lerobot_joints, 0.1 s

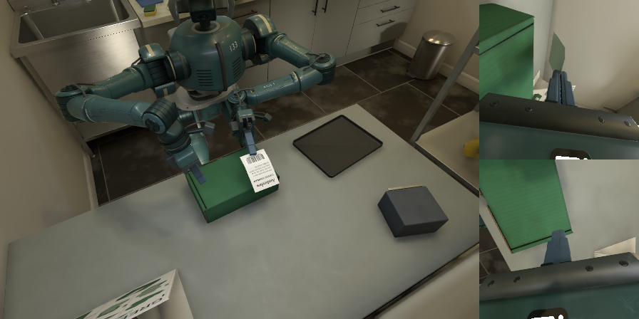R joints 114 53 -99 94 -76 80 -47, 524 -242 957, 26 20 -95, 97 -5 25, 0. L joints 93 12 -100 116 7 -87 12, 502 -73 948, 95 -26 -16, 17 0 99, 0. Torso joints 245. Base. Camera 973 -321 1542, -59 26 -76, 45 89 -5
{"right_j1.pos": 114.5, "right_j2.pos": 52.9, "right_j3.pos": -99.5, "right_j4.pos": 94.2, "right_j5.pos": -75.8, "right_j6.pos": 80.1, "right_j7.pos": -47.3, "right_grip.pos": 0, "left_j1.pos": 92.8, "left_j2.pos": 11.9, "left_j3.pos": -100.0, "left_j4.pos": 116.2, "left_j5.pos": 7.2, "left_j6.pos": -87.1, "left_j7.pos": 11.7, "left_grip.pos": 0, "t1.pos": 245.2, "forward.pos": 0.0, "left.pos": 0.0, "turn_left.pos": 0.0}

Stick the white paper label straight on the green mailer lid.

{"right_j1.pos": 114.1, "right_j2.pos": 53.1, "right_j3.pos": -99.7, "right_j4.pos": 94.7, "right_j5.pos": -76.1, "right_j6.pos": 79.6, "right_j7.pos": -47.2, "right_grip.pos": 0, "left_j1.pos": 90.5, "left_j2.pos": -0.7, "left_j3.pos": -98.1, "left_j4.pos": 110.9, "left_j5.pos": 8.7, "left_j6.pos": -96.8, "left_j7.pos": 11.9, "left_grip.pos": 2, "t1.pos": 249.5, "forward.pos": -0.1, "left.pos": -0.2, "turn_left.pos": 0.0}
